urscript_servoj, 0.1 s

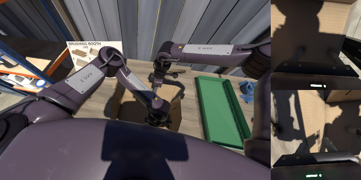R joints 99 17 -115 90 -68 10 71, 482 -60 131, -3 0 -100, -100 -2 3, 59. L joints 81 -9 -121 103 -63 -15 112, 241 -65 15, 0 0 -100, -100 -2 0, 90. Torso joints 822. Base. Camera 121 13 676, 49 9 -87, 19 -98 0
servoj([1.7272, 0.3047, -2.0064, 1.5708, -1.1891, 0.1751, 1.2416]) # right
rq_move(117) # right
servoj([1.4171, -0.1620, -2.1104, 1.7955, -1.0989, -0.2621, 1.9541]) # left
rq_move(46) # left
set_torso([0.822])
set_base([0.000, 0.000, 0.0000])

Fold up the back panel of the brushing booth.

servoj([1.7618, 0.3757, -1.9604, 1.7763, -1.2260, 0.1108, 1.3648]) # right
rq_move(208) # right
servoj([1.4005, -0.1636, -2.1299, 1.7708, -1.0773, -0.2666, 1.9318]) # left
set_torso([0.821])
